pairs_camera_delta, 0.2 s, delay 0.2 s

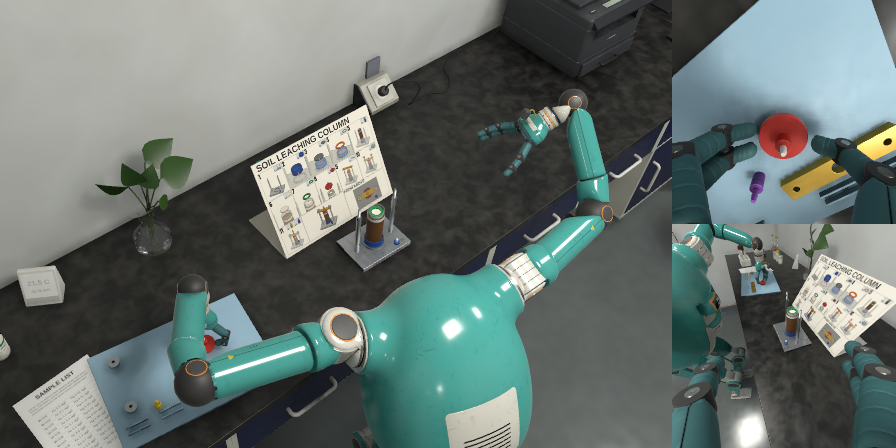R 429 -191 1918, -81 53 24, -32 -75 58, 126, tips 0 -75 146, 12 74 147, -12 74 147. L -342 307 1857, -2 66 75, 99 10 -6, 54, tips 0 36 134, 12 -35 136, -12 -35 136. Base. Camera 2467, 2 -65 -76

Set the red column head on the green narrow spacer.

L: position x=+0 y=+10 z=+11 rotation rx=+0.1 ry=+0.0 rz=+0.1 grip=+1 thumb thumb_x=+0 thumb_y=+1 thumb_z=+0 index index_x=+0 index_y=+0 index_z=+0 middle middle_x=+0 middle_y=+0 middle_z=+0 | base forward=+0 left=+0 turn_left=+0.0
